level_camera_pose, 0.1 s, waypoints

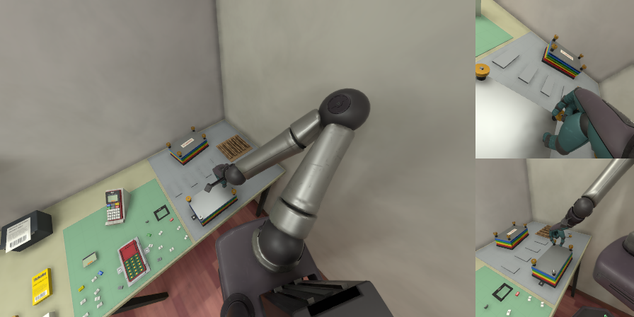R -81 680 377, 0 100 0, -56 0 83, 22, tips 15 20 124, 15 69 125, 7 44 74, -10 40 66, -22 39 60. Base. Camera 1640, 0 80 61, 100 0 0
R480670344500600500444500583022t500500500i500500500m500500500r500500500l500500500 B500500500

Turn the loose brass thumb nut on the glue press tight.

R480670351501600499444501583024i499505500r500500499
